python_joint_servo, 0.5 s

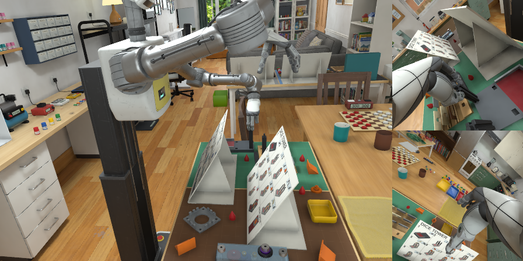R joints 100 43 -64 103 -108 94 -100, 563 7 527, 0 0 -100, 100 0 0, 104, tips 9 -10 133, 25 112 135, 7 113 135, -11 113 131. L joints 10 59 -18 112 92 -76 -64, 471 351 145, 1 -1 -100, 2 100 -1, 14, tips 16 -34 134, 25 -65 135, 7 -65 135, -11 -46 60. Torso joints 861. Base. Camera 460 -1066 769, -18 90 -40, 98 16 -8
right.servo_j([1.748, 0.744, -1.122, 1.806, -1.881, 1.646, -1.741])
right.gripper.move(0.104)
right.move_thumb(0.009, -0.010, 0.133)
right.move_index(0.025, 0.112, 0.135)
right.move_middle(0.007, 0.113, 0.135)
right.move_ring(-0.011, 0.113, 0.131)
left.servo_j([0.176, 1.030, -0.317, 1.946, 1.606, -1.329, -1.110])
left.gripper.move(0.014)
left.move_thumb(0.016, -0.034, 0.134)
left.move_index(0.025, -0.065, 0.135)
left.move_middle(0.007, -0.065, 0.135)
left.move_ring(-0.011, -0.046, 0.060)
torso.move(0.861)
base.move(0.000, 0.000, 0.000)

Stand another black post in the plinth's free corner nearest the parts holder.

left.servo_j([0.175, 1.028, -0.320, 1.944, 1.604, -1.327, -1.112])
left.gripper.move(0.020)
left.move_thumb(0.016, -0.031, 0.134)
left.move_index(0.025, -0.067, 0.135)
left.move_middle(0.007, -0.067, 0.135)
